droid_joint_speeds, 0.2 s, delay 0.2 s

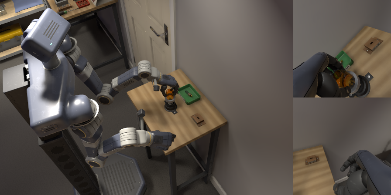R joints 46 -2 -10 139 28 -94 23, 379 -262 172, 33 47 -82, 82 -57 0, 20, tips 15 23 124, 15 72 125, 7 43 74, -10 40 66, -22 39 59. L joints -33 30 5 95 -15 -91 17, 510 -1 115, 0 0 -100, -99 12 0, 33, tips 15 -22 124, 20 -71 126, 4 -69 126, -13 -63 121, -28 -65 109. Torso joints 630. Base. Camera 171 -856 1197, 15 63 -76, 93 -35 -10

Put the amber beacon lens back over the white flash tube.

[0.00, -0.01, 0.00, 0.00, 0.00, 0.01, -0.01, 0.79, 0.000, 0.000, 0.000, 0.000, 0.000, 0.000, 0.000, 0.000, 0.000, 0.000, 0.000, 0.000, 0.000, 0.000, 0.000, 0.00, -0.07, 0.00, -0.04, 0.00, 0.10, 0.03, 0.81, 0.000, 0.000, 0.000, 0.000, 0.000, 0.000, 0.000, 0.000, 0.000, 0.000, 0.000, 0.000, 0.000, 0.000, 0.000, 0.000, 0.000, 0.000, 0.00]
